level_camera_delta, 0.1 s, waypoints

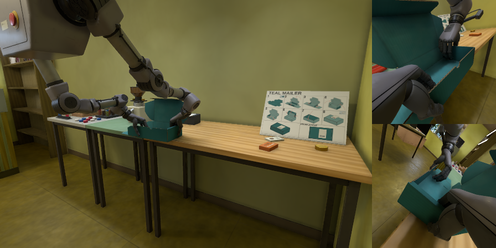R -62 302 1121, 2 100 6, -87 -1 49, 9, tips 15 37 123, 22 61 125, 5 61 125, -12 60 122, -31 59 109. L -277 305 1155, 25 92 -30, -85 5 -53, 25, tips 16 -23 126, 22 -63 125, 5 -63 125, -13 -76 124, -31 -59 109. Base. Camera 1110, 0 21 98, 100 2 0

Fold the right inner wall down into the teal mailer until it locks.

R498503496496500502491t502515495i499491498m500495498r500497499l500498500 L493514492494499503485t499492499i500501500m500500500r502518497l500500500 B500500500
